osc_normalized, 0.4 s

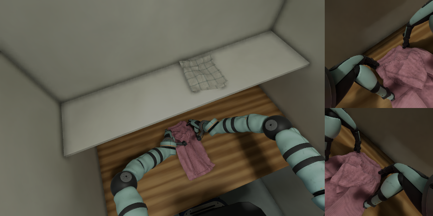R 577 -50 27, -4 20 -98, 97 25 1, 78, tips 12 -6 104, 18 85 106, 2 84 106. L 565 75 28, 4 -26 -97, -100 -10 -2, 79, tips 12 7 104, 18 -85 105, 2 -85 105. Base. Camera 190 138 1003, 52 -5 -85, -28 -95 -11

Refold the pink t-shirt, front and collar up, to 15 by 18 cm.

[-0.002, 0.000, 0.055, 0.000, 0.000, 0.000, -0.98, 0.007, -0.004, 0.000, 0.000, 0.000, 0.000, 0.002, 0.007, -0.007, 0.001, 0.002, 0.049, 0.000, 0.000, 0.000, -0.96, 0.009, -0.004, -0.001, 0.000, 0.000, 0.000, 0.008, -0.001, -0.001, 0.000, 0.000, 0.000]
